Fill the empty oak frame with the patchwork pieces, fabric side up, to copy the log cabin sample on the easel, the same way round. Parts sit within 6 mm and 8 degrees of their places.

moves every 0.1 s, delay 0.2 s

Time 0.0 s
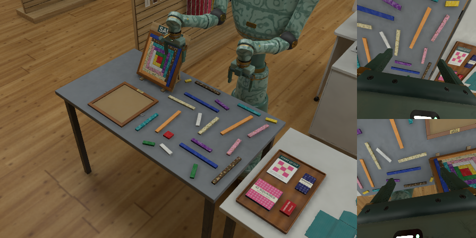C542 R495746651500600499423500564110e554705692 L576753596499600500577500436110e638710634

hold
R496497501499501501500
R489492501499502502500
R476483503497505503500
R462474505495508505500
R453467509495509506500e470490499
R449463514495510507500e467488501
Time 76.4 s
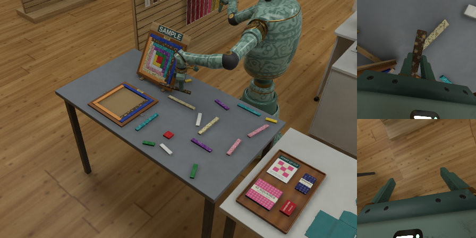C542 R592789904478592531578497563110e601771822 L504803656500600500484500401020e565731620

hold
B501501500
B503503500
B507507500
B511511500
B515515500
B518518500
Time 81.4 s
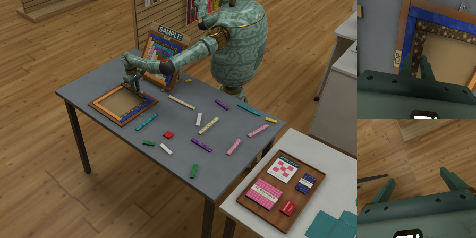C542 R536789885478592531578497563110e545771804 L436814664516598486435500424020e485747630

L501511500
L501506500
L502502499
L502500498
L501501498499500499500
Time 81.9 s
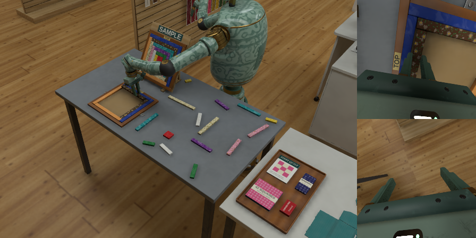C542 R536789885478592531578497563110e545771804 L436819664516598486434500425020e486749631

L501503500498500497500
L502503503
L503502504499500499500
hold
L500500500500500500510
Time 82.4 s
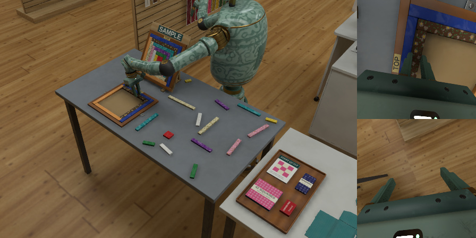C542 R536789885478592531578497563110e545771804 L437820664518597484434500425020e485750633

L499499500500500500509
hold
hold
hold
hold
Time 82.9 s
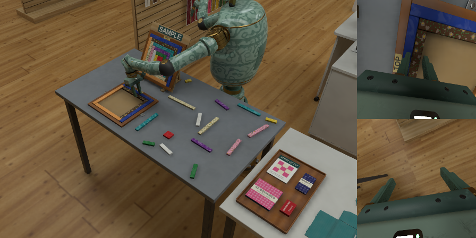C542 R536789885478592531578497563110e545771804 L437820665519597483434500425029e485750633

L501493500
L505485500
L519478499
L536477499500499500500
L550482498500498499500
L558489498500498499500
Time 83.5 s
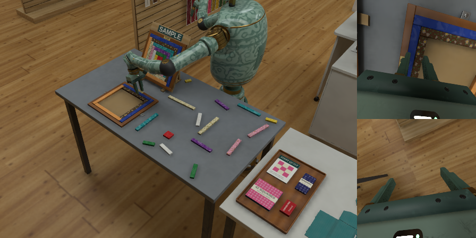C542 R536789885478592531578497563110e545771804 L443813665518597483434499425029e486747629

L562496498500498499500
L563500498500498498500
L558504498500498498500
L551508499500498498500
L536510499501498499500
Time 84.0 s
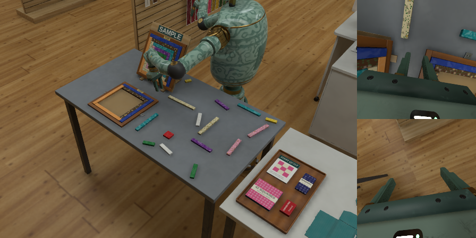C542 R537789885478592531578497563110e545771804 L477810664519597484437499423029e499739610

L521509499
L509506500
L503502500500500499500
hold
hold
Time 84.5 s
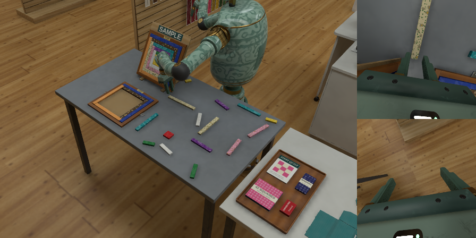C542 R537789885478592531578497563110e545771804 L488814663520597485438500421029e502739607

L500505500
L500511500
L501514500
L501515500
L500514500
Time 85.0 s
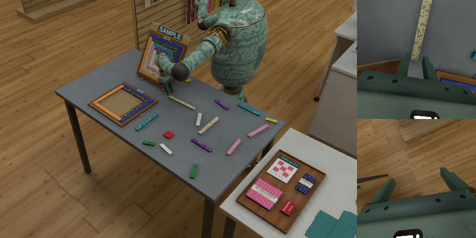C542 R536789885478592531578497563110e545771804 L488818663520597485438501421029e502740608

L501510500
L501506500
hold
L500501500
L500500500500500500482
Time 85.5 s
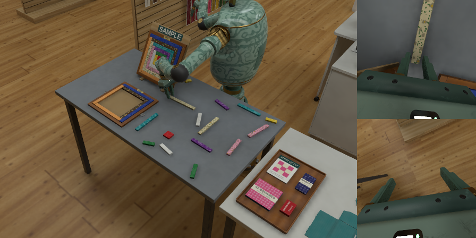C542 R536789885478592531578497563110e545771804 L488823663520597485438501422029e501742609

hold
hold
hold
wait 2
L500492500
L499484500
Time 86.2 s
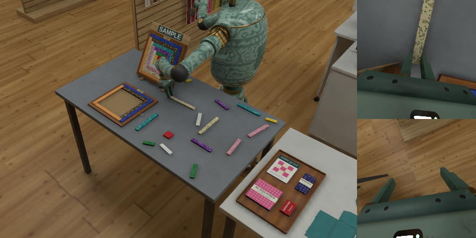C542 R536789885478592531578497563110e545771804 L488823663520597485438501422020e501742609

L490476502500504500500
L479473505500510500500
L464477508499520499500
L452485510499529499500
L446492511499533500500
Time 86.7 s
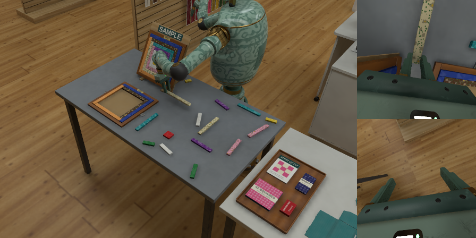C542 R537789885478592531578497563110e545771804 L481812665518597483430501429020e500740609

L445497511499534501500e478508528
L444499511499535501500
L444499511499535501500
L444499511499535501500
L444500511499534502500
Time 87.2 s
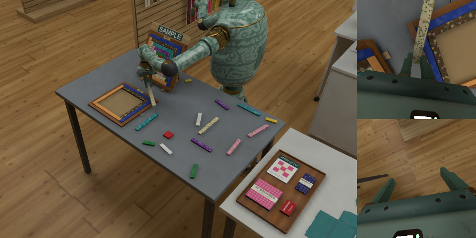C542 R536789885478592531578497563110e545771804 L451809671505596474401501484020e489745624

L445502511499534502500
L446503511499535502500
L449506510499533502500
L455510508500528503500
L468511505500518503500
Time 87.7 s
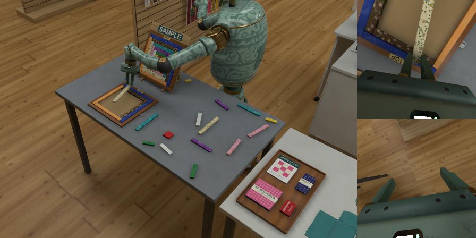C542 R536789885478592531578497563110e545771804 L421810677488596475412501547020e482751640

L482510503500508502500
L493506502
L498502500500501501500
hold
hold
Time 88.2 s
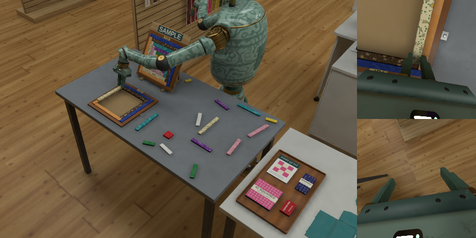C542 R536789885478592531578497563110e545771804 L409815679480596478425499566020e479754650

L501506500
L501512500
L500511500
L500506500
L502502501
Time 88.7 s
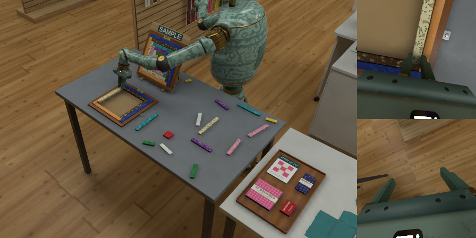C542 R536789885478592531578497563110e545771804 L409818679480596478425499566020e480755651

L503500502
L502500501501500499500
L501501501502500498500
L498502502502500498500
L496501503501501499500
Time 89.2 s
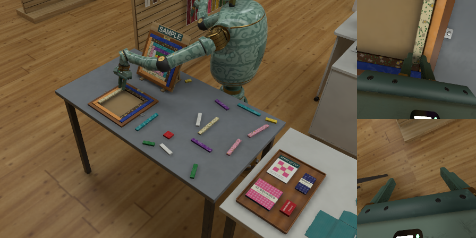C542 R536789885478592531578497563110e545771804 L410819680481596479425499566020e480756651

L498500501
L500500499500500500510
L500500499501500500509
L500500499
hold
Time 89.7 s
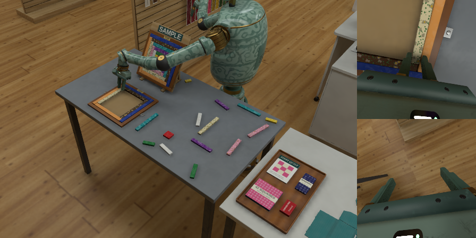C542 R537789885478592531578497563110e545771804 L409820680483597481425500566031e479756654

hold
hold
L501492499
L504484497499499500500
L517478490499495501500
L531477481499489501509
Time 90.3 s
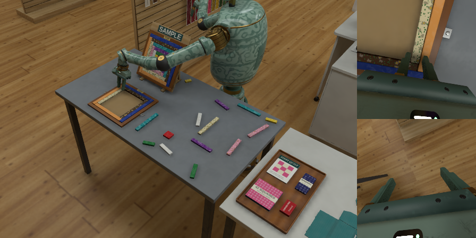C542 R536789885478592531578497563110e545771804 L409818680483597481425499566029e479755653

L542483474498479501500
L547490471497470501500e512488463
L548496471495465501500e512487469
L549498470495464500500
L549500470495464499500
